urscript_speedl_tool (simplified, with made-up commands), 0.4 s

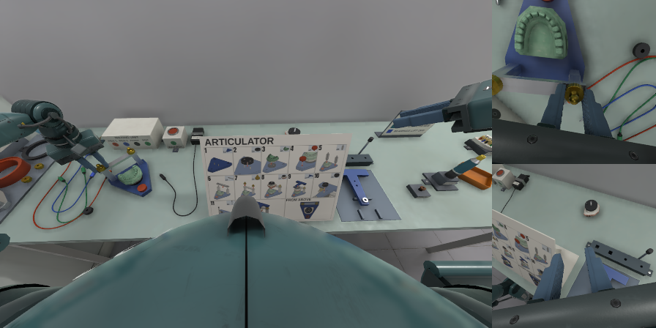R 352 226 304, -46 71 54, 76 0 65, 30. L -500 444 338, -1 100 0, -74 -1 -67, 23. Base. Head 0 52. Camera 543, 0 79 62, 100 0 0

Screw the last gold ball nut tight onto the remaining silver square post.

right: speedl(in_tool([0.000, 0.000, 0.000, 0.00, 0.00, 0.00]), a=5)
right: rq_move(186)
left: speedl(in_tool([0.000, 0.000, 0.003, 0.00, 0.00, 0.15]), a=5)
left: rq_move(220)
set_base([0.000, 0.000, 0.000])
set_head([0.00, 0.00])
